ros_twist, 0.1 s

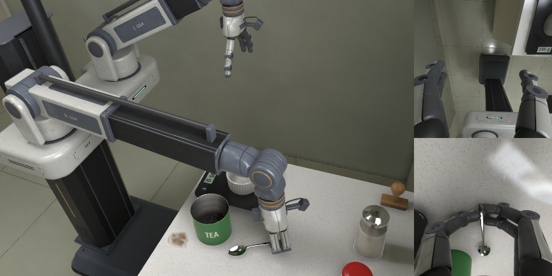R 760 -221 9, 7 -4 -100, 59 -81 7, 3, tips 0 -12 130, 12 8 131, -12 8 131. L 503 203 244, 0 0 -100, 0 -100 0, 126, tips 0 75 145, 12 -74 147, -12 -74 147. Camera 945 -734 827, -41 64 -65, 89 44 -13

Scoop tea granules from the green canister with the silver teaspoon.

right_twist: {linear: {x: 0.003, y: 0.000, z: 0.043}, angular: {x: 0.00, y: 0.00, z: 0.00}}
right_gripper: {position: 0.000}
right_thumb: {thumb_x: 0.000, thumb_y: 0.000, thumb_z: 0.000}
right_index: {index_x: 0.000, index_y: 0.000, index_z: 0.000}
right_middle: {middle_x: 0.000, middle_y: 0.000, middle_z: 0.000}
left_twist: {linear: {x: 0.000, y: 0.000, z: 0.000}, angular: {x: 0.00, y: 0.00, z: 0.00}}
left_gripper: {position: 0.126}
left_thumb: {thumb_x: 0.000, thumb_y: 0.000, thumb_z: 0.000}
left_index: {index_x: 0.000, index_y: 0.000, index_z: 0.000}
left_middle: {middle_x: 0.000, middle_y: 0.000, middle_z: 0.000}
